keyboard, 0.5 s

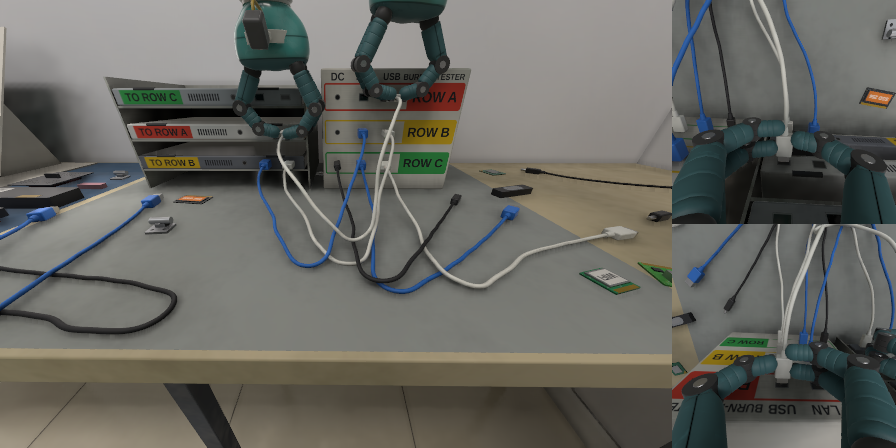R 81 0 360, -2 100 7, -100 -1 -9, 9, tips 0 -15 129, 12 9 129, -12 13 131. L -76 49 358, 2 100 8, -100 2 2, 8, tips 0 15 129, 12 -7 130, -12 -13 130. Base. Head 0 29. Camera 142, 0 48 88, 100 0 0

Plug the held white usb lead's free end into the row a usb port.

R> x9 L> r2 w5 x8
